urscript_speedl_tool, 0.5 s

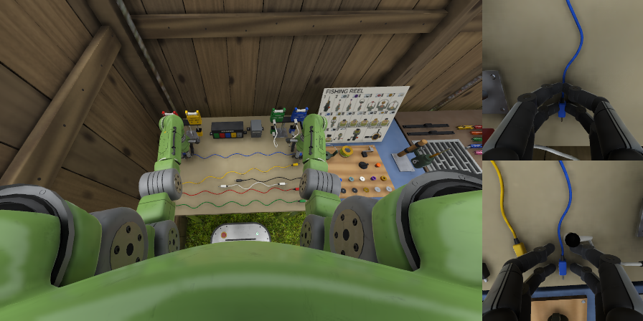R 309 797 441, -1 100 0, 1 0 100, 22, tips 19 -19 147, 18 19 147, -18 19 147, -18 -19 147. L -292 797 439, 0 100 1, 1 1 -100, 0, tips 18 4 146, 18 -5 147, -18 -11 146, -18 10 145. Base. Camera 812, 0 90 45, 100 0 0

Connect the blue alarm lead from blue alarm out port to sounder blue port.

speedl(in_tool([0.000, 0.000, 0.000, 0.00, 0.00, 0.00]), a=5) # right
rq_move(246) # right
set_thumb([0.000, 0.018, 0.000]) # right
set_index([0.000, -0.020, 0.000]) # right
set_middle([0.000, -0.019, 0.000]) # right
set_ring([0.000, 0.018, 0.001]) # right
speedl(in_tool([0.000, 0.000, 0.000, 0.00, 0.00, 0.00]), a=5) # left
rq_move(255) # left
set_thumb([0.000, 0.000, 0.000]) # left
set_index([0.000, 0.000, 0.000]) # left
set_middle([0.000, 0.000, 0.000]) # left
set_ring([0.000, 0.000, 0.000]) # left
set_base([0.000, 0.000, 0.000])
